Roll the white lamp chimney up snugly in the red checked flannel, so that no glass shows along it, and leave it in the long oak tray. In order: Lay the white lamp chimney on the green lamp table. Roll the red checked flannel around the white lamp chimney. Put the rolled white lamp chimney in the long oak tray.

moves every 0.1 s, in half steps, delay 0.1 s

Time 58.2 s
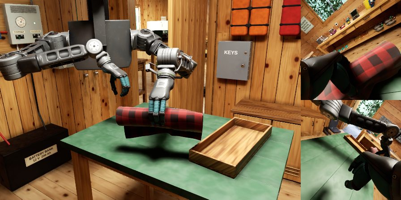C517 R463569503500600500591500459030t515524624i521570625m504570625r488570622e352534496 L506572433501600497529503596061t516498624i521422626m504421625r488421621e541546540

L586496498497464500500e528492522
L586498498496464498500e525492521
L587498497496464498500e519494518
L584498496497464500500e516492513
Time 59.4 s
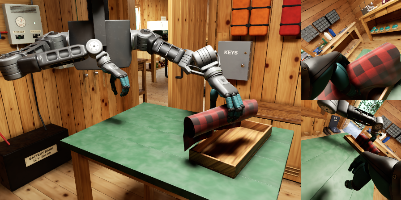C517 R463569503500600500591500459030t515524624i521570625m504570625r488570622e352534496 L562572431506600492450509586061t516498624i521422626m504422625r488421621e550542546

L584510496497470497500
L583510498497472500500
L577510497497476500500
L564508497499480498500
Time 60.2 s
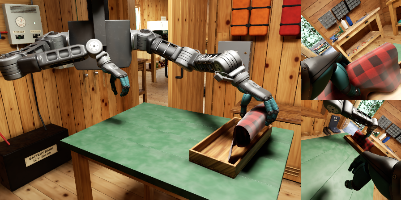C517 R463569503500600500591500459030t515524624i521570625m504570625r488570622e352534496 L589575430509599492426512567061t516498624i521422626m504422625r488421621e546538540

hold
hold
hold
hold
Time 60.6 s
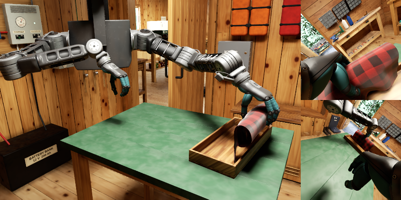C517 R463569503500600500591500459030t515524624i521570625m504570625r488570622e352534496 L589575430509599492426512566061t516498624i521422626m504422625r488421621e545538539

hold
L500498497
hold
hold
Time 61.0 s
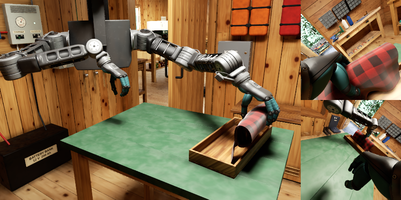C517 R463569503500600500591500459030t515524624i521570625m504570625r488570622e352534496 L589576430509599492426512566061t516498624i521422626m504422625r488421621e545537539

hold
hold
hold
hold
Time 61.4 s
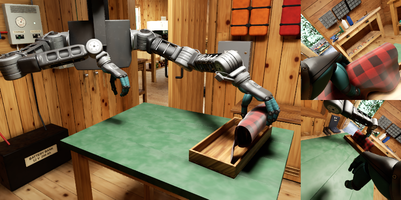C517 R463569503500600500591500459030t515524624i521570625m504570625r488570622e352534496 L589575430509599492426512566061t516498624i521422626m504422625r488421621e545537539

hold
hold
hold
hold
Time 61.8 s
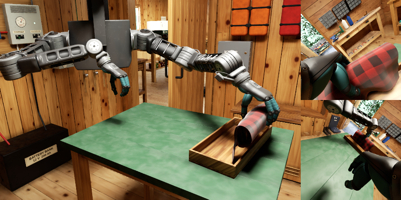C517 R463569503500600500591500459030t515524624i521570625m504570625r488570622e352534496 L589575430509599492426512566061t516498624i521422626m504422625r488421621e545537539

hold
hold
hold
hold
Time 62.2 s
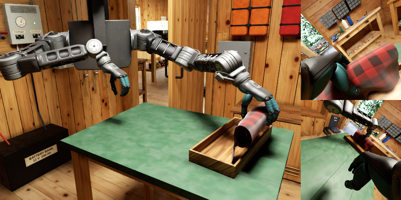C517 R463569503500600500591500459030t515524624i521570625m504570625r488570622e352534496 L589576430509599492426512566061t516498624i521422626m504422625r488421621e545537539

L500508500
L500520503
L496538508e506514511
L492550512e508520517
L482550519501500502500
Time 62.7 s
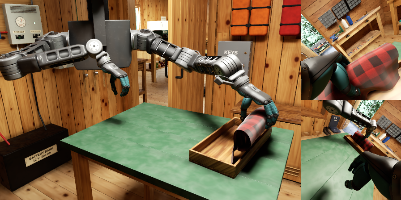C517 R463569503500600500591500459030t515524624i521570625m504570625r488570622e352534496 L589580431509599492426512566061t516498624i521422626m504422625r488421621e546539540

L471542528
L464534532503500503500
L463530534504500505500
L467528529506500508500
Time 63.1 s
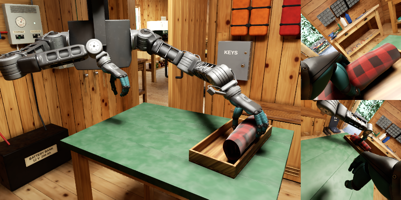C517 R463569503500600500591500459030t515524624i521570625m504570625r488570622e352534496 L583590436508599493426511566061t516498624i521422626m504422625r488421621e549546547

L473526524508500509500
L480522516506500508500
L486520511505500506500
L492514506507500505500
